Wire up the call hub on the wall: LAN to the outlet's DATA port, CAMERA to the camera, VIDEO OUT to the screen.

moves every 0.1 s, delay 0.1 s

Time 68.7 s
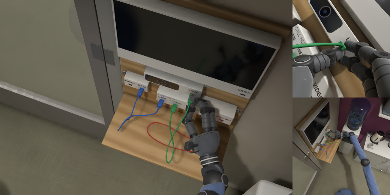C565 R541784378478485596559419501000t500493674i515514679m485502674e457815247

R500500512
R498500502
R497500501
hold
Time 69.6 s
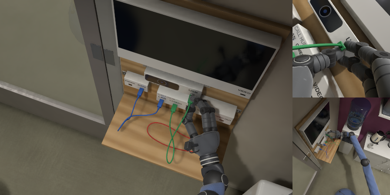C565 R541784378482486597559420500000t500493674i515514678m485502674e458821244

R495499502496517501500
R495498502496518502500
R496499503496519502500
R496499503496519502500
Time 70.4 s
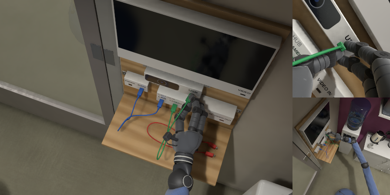C565 R540784378515494599560421486000t500493674i515514678m485502674e455846234

R503501503502490499500
R501500502
R500499502500499500500
hold
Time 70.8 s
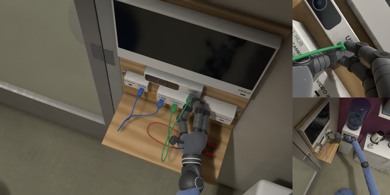C565 R540784378505491600560421490000t500493674i515514678m485502674e456842236

hold
hold
hold
R500499504
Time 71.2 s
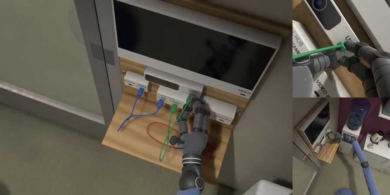C565 R540784378505491600560421490000t500493674i515514678m485502674e456842236

R501499506
R501500507
R502500509
R502500510
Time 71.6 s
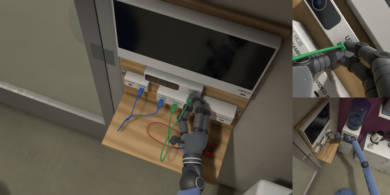C565 R540784378505491599560421490000t500493674i515514678m485502674e456841236

R502500511
R500499508
hold
hold
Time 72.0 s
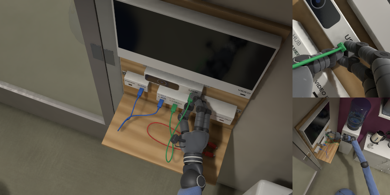C565 R541784379505491599560421490000t500493674i515514678m485501674e456841237

R498499505
R497499502
R496499500
R496498500
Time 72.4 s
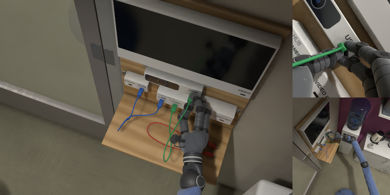C565 R541784379505491599560421490000t500493674i515514678m485502674e456841237

R496498500
hold
hold
hold
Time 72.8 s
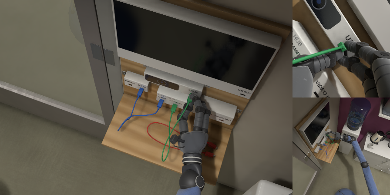C565 R540784378505491599560421490000t500493674i515514678m485502674e456842236

Rt500512494i500484494m500494497
R498499502t500504498i500495498m500498499
Rt500499500i500501500m500501500
Rt500498500i500502500m500502500
Rt500497500i500503500m500503500
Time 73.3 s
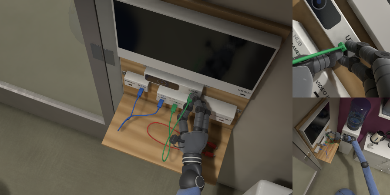C565 R540784378505491599560421490000t500492674i515516679m485503675e456842236

Rt500495500i500504499m500506500
Rt500491501i500505499m500511502
Rt500491502i500503499m500513503
Ri500499500m500514505
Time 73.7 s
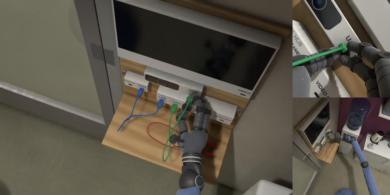C565 R540784379505492600560421490006t500485675i515520678m485507674e456842237

R499498501t500496501i500498500m500516505
R499498501t500498501m500516505
R500499500m500516505
R502499497m500515505
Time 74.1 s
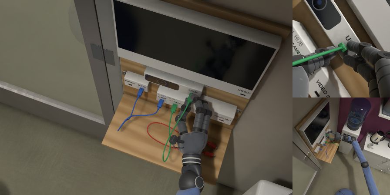C565 R540784378505492600560421490015t500480676i515519678m485517676e456842236

R504499493m500513505
R507499488m500505502
R509500480m500494499
R511508479495501496500t500498500i500502500m500493497
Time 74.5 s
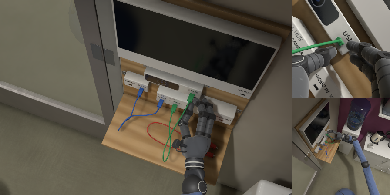C565 R543785372505492599560421490021t500480677i515519678m485527681e456841233

R513521483485503489500
R515531485477505482500m500497499
R517536485473507479500
R519538484471508478500m500499500
